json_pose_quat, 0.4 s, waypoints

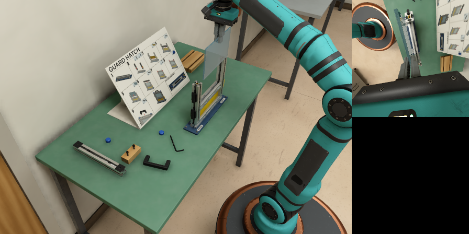R 486 -138 387, 0 1 -100, 100 3 0, 5. Camera 17 824 977, 41 -60 -68, -82 -57 0
{"arm": {"position": [0.486, -0.138, 0.387], "rotation": [0.004, -0.696, -0.718, -0.005], "gripper": 0.005}}

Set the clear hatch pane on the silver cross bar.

{"arm": {"position": [0.507, -0.139, 0.376], "rotation": [0.011, -0.696, -0.718, -0.015], "gripper": 0.000}}
